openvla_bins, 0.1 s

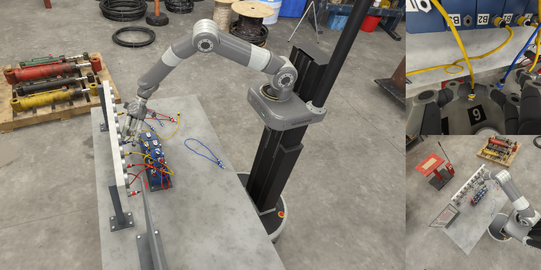R -384 -8 1399, -44 87 22, 32 39 -86, 0, tips 0 -15 157, 30 100 174, 0 9 160, -30 98 175. Base. Camera 1989, 8 -72 -69

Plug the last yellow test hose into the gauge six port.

128 128 128 128 128 128 21 128 125 130 128 135 122 128 134 130 128 134 124 128 128 128
